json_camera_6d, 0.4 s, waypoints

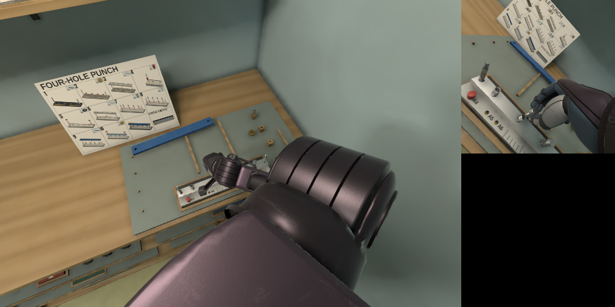R -61 65 695, 0 49 87, -50 -75 43, 9, tips 12 28 104, 20 50 106, 6 51 105, -8 35 50, -18 34 45. Base. Head -48 60. Camera 762, 0 -50 -87
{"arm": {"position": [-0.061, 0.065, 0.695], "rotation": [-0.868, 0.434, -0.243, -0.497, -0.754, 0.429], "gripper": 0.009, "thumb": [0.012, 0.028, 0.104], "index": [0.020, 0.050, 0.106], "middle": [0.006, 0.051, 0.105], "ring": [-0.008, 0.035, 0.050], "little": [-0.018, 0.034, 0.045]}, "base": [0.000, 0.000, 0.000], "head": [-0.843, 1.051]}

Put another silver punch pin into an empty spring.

{"arm": {"position": [-0.061, 0.071, 0.705], "rotation": [-0.868, 0.433, -0.244, -0.497, -0.754, 0.429], "gripper": 0.000, "thumb": [0.013, 0.034, 0.103], "index": [0.019, 0.047, 0.105], "middle": [0.005, 0.048, 0.105], "ring": [-0.008, 0.035, 0.049], "little": [-0.018, 0.034, 0.045]}, "base": [0.000, 0.000, 0.000], "head": [-0.841, 1.050]}
